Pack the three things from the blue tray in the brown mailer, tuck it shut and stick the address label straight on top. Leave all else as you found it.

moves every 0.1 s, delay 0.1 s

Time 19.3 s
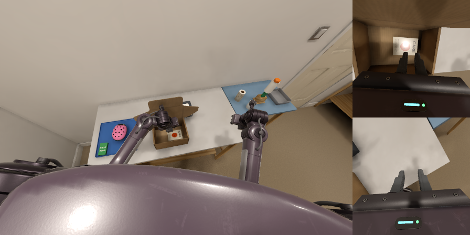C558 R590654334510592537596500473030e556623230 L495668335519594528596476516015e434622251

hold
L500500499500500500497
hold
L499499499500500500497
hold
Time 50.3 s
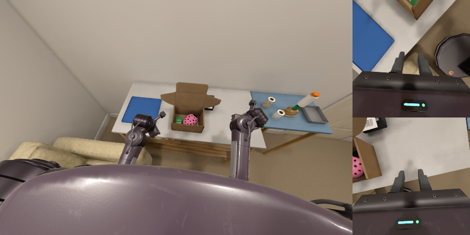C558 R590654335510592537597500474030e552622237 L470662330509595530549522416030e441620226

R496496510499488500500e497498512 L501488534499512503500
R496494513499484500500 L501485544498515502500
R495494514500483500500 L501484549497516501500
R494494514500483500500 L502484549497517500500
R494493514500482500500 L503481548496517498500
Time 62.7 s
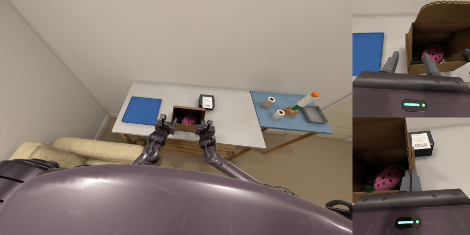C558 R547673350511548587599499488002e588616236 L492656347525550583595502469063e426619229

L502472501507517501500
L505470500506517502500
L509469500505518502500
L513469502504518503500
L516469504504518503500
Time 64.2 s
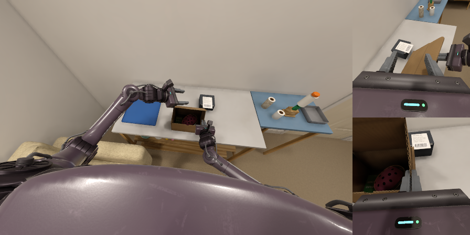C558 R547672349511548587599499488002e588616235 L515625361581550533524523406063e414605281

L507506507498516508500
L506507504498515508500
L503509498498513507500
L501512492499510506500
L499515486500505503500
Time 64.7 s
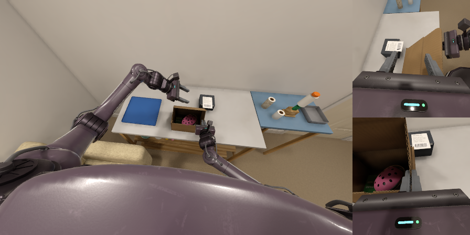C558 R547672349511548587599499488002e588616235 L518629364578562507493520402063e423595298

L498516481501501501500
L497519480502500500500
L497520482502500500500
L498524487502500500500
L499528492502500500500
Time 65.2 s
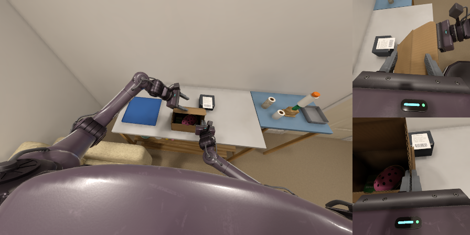C558 R547673349510547588599499488002e588616235 L518638356577564505488522403062e420599293

L500529499502500500500
L501528505
L501524511499500501500
L501519514497500501500
R500500500 L501514512495499501500
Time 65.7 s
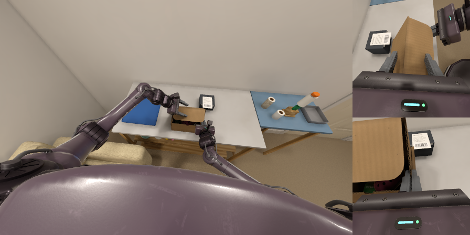C558 R546673350511548587599499488002e588616235 L518651357577564505487523403063e423601293

L500510508493499501500
L500506503
L500502501499500501500
hold
L499500500500499501492
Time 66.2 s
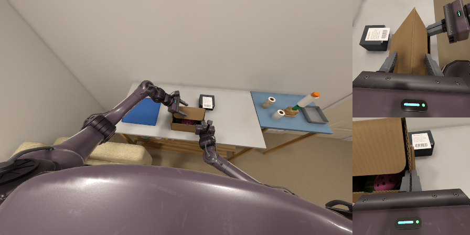C558 R546673350510548587599499489002e588616235 L518656360576564499487514402063e429598297

hold
L499500500501500500500
L500500501501500500492
hold
hold
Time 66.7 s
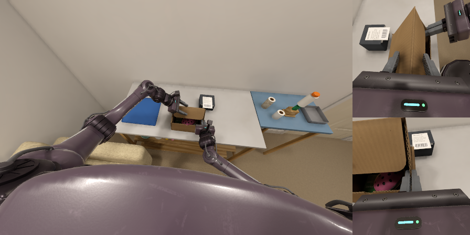C558 R546673350511548587599499488002e588616235 L518656360576565499487514402053e429598297

hold
hold
R500500499499500500514
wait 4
R500499499
R499496495 L499501498502500500500
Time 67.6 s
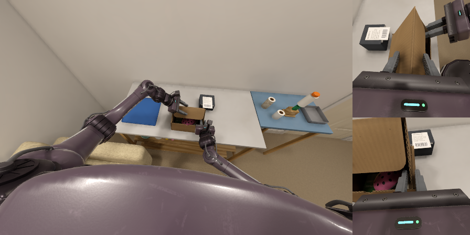C558 R546673350511549587599499488016e588616235 L518656360576565499487514402053e429598297

R498492486 L499504496505500499500
R500486476 L498508493509500499500
R504480468 L497511491513500498500
R508478469 L497514490515500498500
R512482477 L497516490517500498500
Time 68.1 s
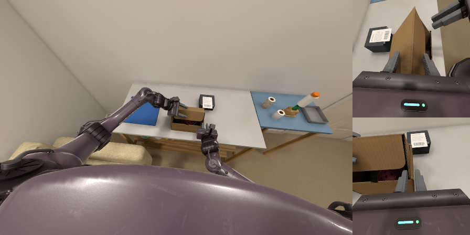C558 R547666338510549587599499489016e593614229 L518660358578562509488530405053e424602291

R511488487501500500500 L498518490518500498500
R506494495 L498519492518500498500
L498516493512499499503
R499500500 L498511493499499501500
L498508493489500502505
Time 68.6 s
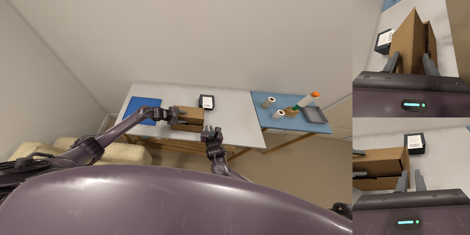C558 R551662334510548587599499489016e599610224 L517668354580555525489553416054e418608279

L498505494485500502500
L498505494483500503503
L499506494482500503500
L499506494482500503504
L499506494481500503500
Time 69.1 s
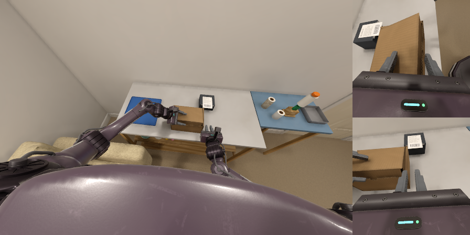C558 R551662334510548587599499489016e599610224 L516671351577563507488526404067e422606285

L500506494482500502503
L500506495484500502500
L500505496487500502500
L500504498491500502500
L499504498494501501500
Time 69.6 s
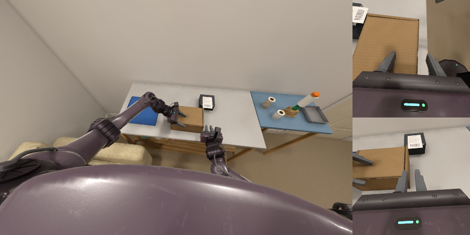C558 R551662334510548587599499489016e599610223 L516674349575565489487497401070e432602295

L499502498
L499501498500500501503
L499501498500500501503
L499501499500500500503
L500501499500500500503
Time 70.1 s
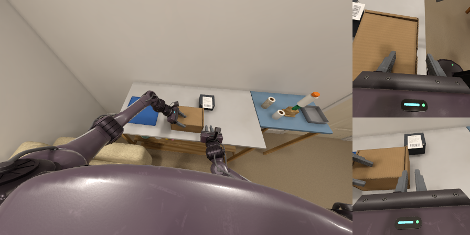C558 R551662334510548587599499489016e599610224 L516675349575565486487494401072e435600297

hold
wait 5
R500500500
hold
R499499500
hold
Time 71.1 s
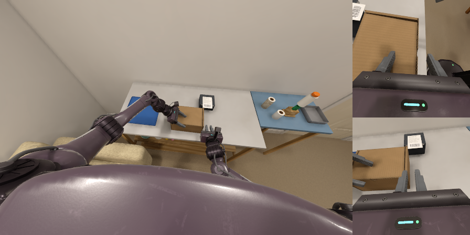C558 R551662334510548587599499489016e599610224 L516675349575565486487494401073e435600297

hold
R501500503500500503508 L499492498
R502501507501500507500 L499482499500499501492
R503502511502500512500 L497470507500497500500
R505503514503500515500 L492465514501495500500
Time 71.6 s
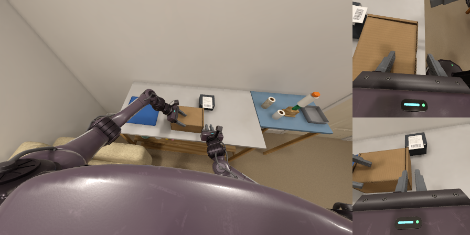C558 R551662336507548587599507489016e599610224 L516670349574566487488494401073e433600296

R506503516503500516500e507495506 L487463523502492500492
R506502517503500517500e507496507 L483465529502489500492
R506502517502500518500 L481464531502488501492
R506501516502500518500 L482463530502489501492
R506501515503500517500 L483464529502489500492
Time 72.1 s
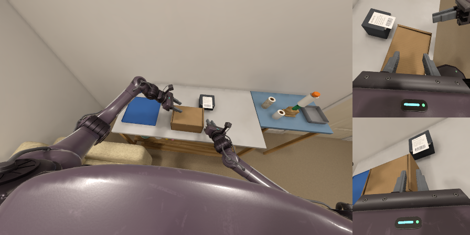C558 R555664346492544590592539489024e603607225 L508650364574567503506497400049e424598296

R507501515502499517500 L485468526502490500492
R507501516502499517500 L488475520502492500492
R508500516502500517500 L492482513501494500492
R507500516502500518500 L495491506501497500492
R507500516502499518500 L498497501500499500492
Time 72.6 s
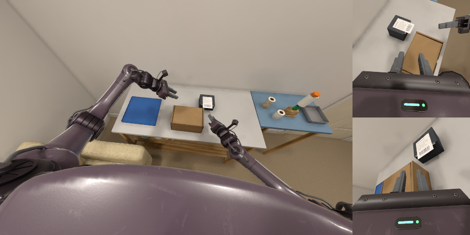C558 R559665355479535591574567492024e602608228 L501636376573567516521500402029e420594298

R508500516502499517500 L500500499500500500492
R508499516503499517500 L500499499500500500492
R507500515502499517500 L500499498500500500492
R507499516502500517500 L500499498500500500493
R508499516502500517500 L499500498500500500494
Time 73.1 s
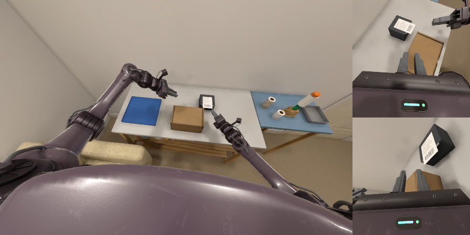C558 R563665364468522592548588496024e598610234 L501636376573567516522500402010e420593298

R508498516502499517500
R508498516502499517500 L500499499500500500497
R508498515501499517500
R508497514501499517500
R508496513501500515500
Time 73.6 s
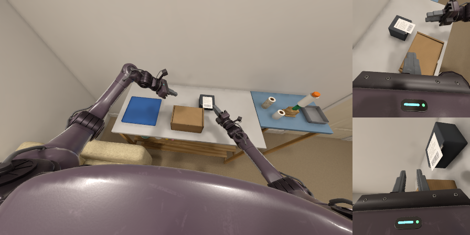C558 R568665374462507592517599499024e591613244 L501636376573567516522500402000e420593298

R505497510500500512500
R503497506500500508500 L499499498
R502498502500500504500
hold
hold
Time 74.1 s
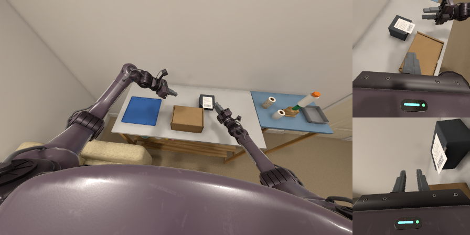C558 R570664378461500592500600500024e587612252 L501636376573567516522500402000e420593297

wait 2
R499499499 L500500499
R499503499e500502506 L500504499e503504502
R499510499e500509506 L500511498e503511502
R500518499e498516506 L499518498e503517502
R500524499e495519508 L499523499e503520502
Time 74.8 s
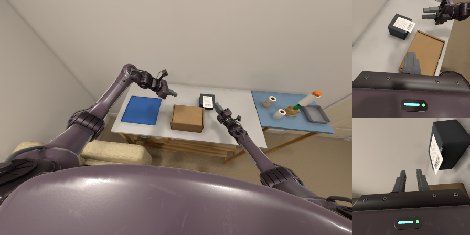C558 R570664378461500592500600500024e588611253 L501637376573567516522500402000e420593297

R500524499e495520508 L500524499e503520502
R499520499e498520505 L500521499e502520502
R499519498e499520504 L500519499e502520502
R500519498e498520504 L500519498e502520502
R500518498e499519504 L500519498e502519502
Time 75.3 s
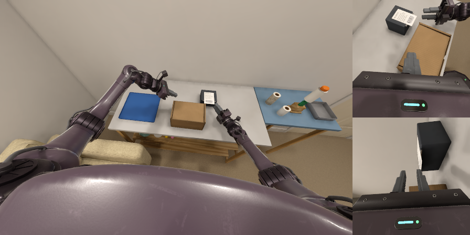C558 R570666378461500592500600500024e587611254 L501638376573567516522500402000e420593297

R500515499e500519502 L500515499e502518503
R500509499e502517499 L499509499e501514503
hold
hold
hold
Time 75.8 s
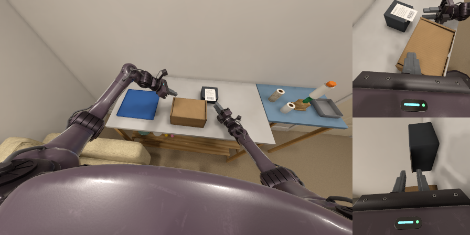C558 R570664378461500592500600500024e588612252 L501636376573567516522500402000e420594297

hold
hold
R496500507501500500500
R493500515
R492499518
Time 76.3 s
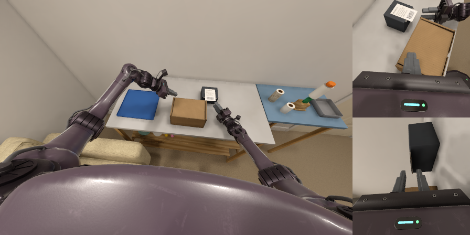C558 R569664381461500592500600500024e586612255 L501636376573567516522500402000e420594298

R492500516
R493499514
R494498512
R496498506
hold
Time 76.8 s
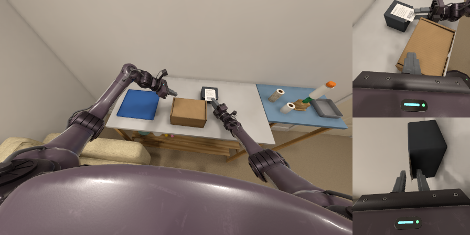C558 R565664389461499592500600501024e580608267 L501637376573567516522500402000e420594297

hold
R500498498500500500476
R500498498
hold
hold
hold
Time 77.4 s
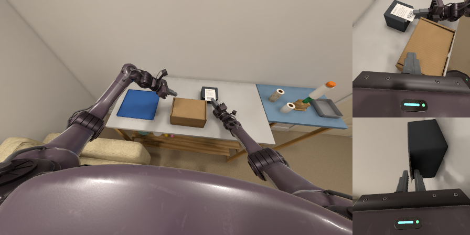C558 R565664389461500592500600500006e579608268 L501637376573567516522500402000e420594297

hold
hold
hold
R500491498
R500482498
R500475498
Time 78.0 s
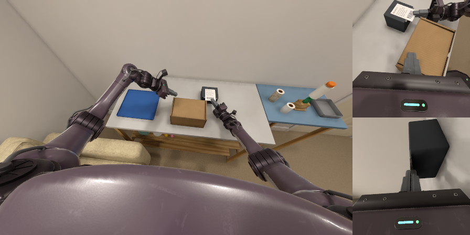C558 R565663389460500592500600500000e580608266 L501637376573567516522500402000e420594297

R499474496 L500499498
R491473490499501501500
R482474481497501501500e514507468
R472478471494501501500
R466481465493501501500
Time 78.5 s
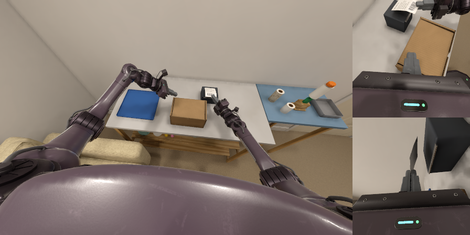C558 R561650385462502592499600498000e588612251 L501637376573567516522500402000e420594297

R463481462493500501500
R462481463493499500500
R460483464495499500500
R459487465498500501500e496503478
R458495467499500501500e491505482
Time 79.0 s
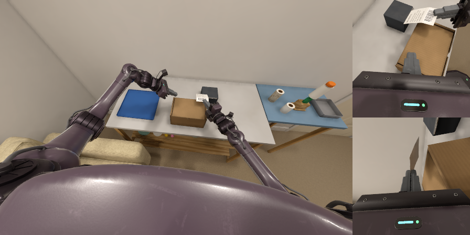C558 R542640366462514591499599484000e591615231 L501637376573567516522500402000e420594298

R461502470499500500500
R469506477499500501500
R478506485
R489504492
hold
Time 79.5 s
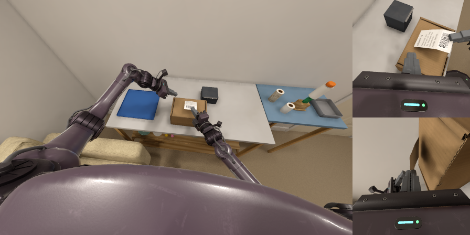C558 R523641353462516591497598482000e585617223 L501636376573567516522500402000e420594298

R500500499
hold
R500500499 L502499498
R500506499 L510502497
R500513499 L521506496
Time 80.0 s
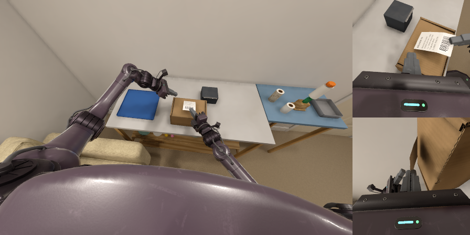C558 R522642352462516591497598482000e585617222 L502636376573567516522500402000e420594298

R501515499 L534510495
R501514499 L543513494
R501508499 L542517494501500500500
R500502498 L534521495
L519521496
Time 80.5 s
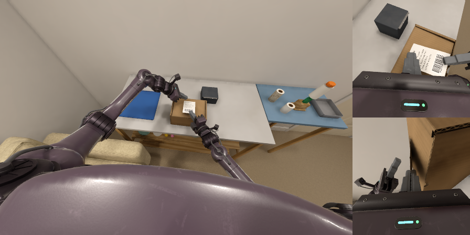C558 R522649352462515591497598482000e583618223 L519643374573567516521500402000e430596299

L507518498
L500515499
L499511498
L499506498
hold
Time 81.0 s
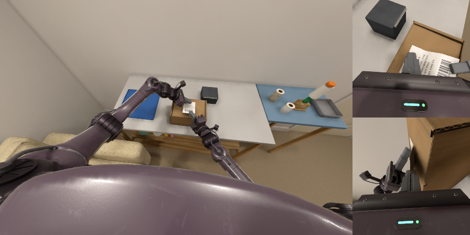C558 R522649352462516591497598482000e583618223 L525652373573566516521500402000e435598299

hold
hold
R500499499500500500512
hold
hold
hold
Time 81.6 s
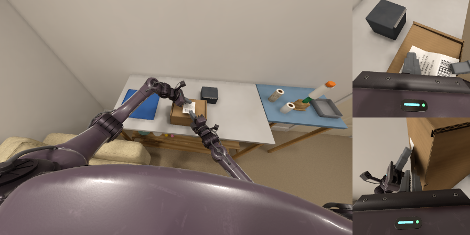C558 R522649352462516591497598482011e583618224 L525652374573566517521501402000e435598299

hold
hold
hold
hold
hold
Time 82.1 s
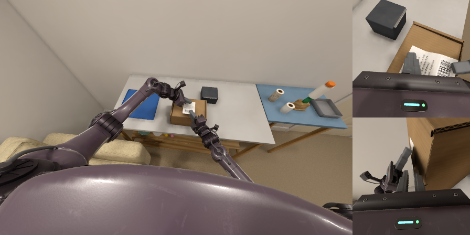C558 R522649352462516591497598482012e583618223 L525652374573566517521501402000e435598299

R499497491 L499504498
R498494481
R499491474
R504490472500500500507
R520491479e521487484
